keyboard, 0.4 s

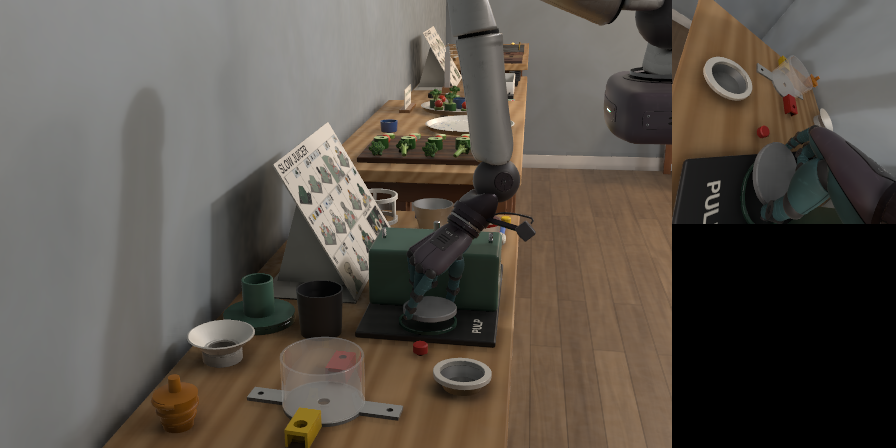R 143 546 1248, -16 97 20, -79 0 -62, 57, tips 15 -2 125, 15 96 126, 6 45 63, -10 42 56, -22 42 51. Base. Camera 603, -1 30 95, 100 3 0

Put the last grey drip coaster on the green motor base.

> f8 w10 e1 x15
